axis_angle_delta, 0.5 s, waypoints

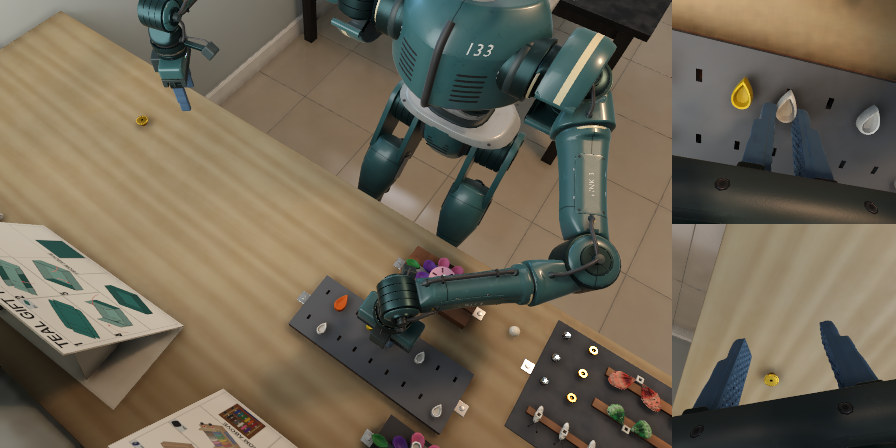R 361 -480 158, 1 0 -100, 77 64 1, 62. L 524 175 37, 0 0 -100, 0 100 0, 16. Base. Camera 806 255 962, -40 -29 -87, -59 81 1

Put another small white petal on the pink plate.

left position: -4.3 -0.2 5.3; rotation: 0.00 -0.01 -1.00 23.6; gripper: 1.2
base: 0.0 0.0 0.0
